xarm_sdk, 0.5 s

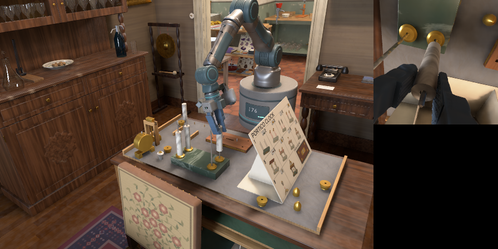R 652 41 202, 2 30 -96, -100 7 0, 26. Base. Camera 1615 580 796, -71 -54 -45, -58 81 -6
arm.set_servo_cartesian([652.3, 41.3, 201.7, 179.8, 17.2, -94.1])
arm.set_gripper_position(246)
base.move(0.0, 0.0, 0.0)

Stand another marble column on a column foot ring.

arm.set_servo_cartesian([651.4, 41.2, 160.8, 179.9, 17.1, -94.1])
arm.set_gripper_position(2)
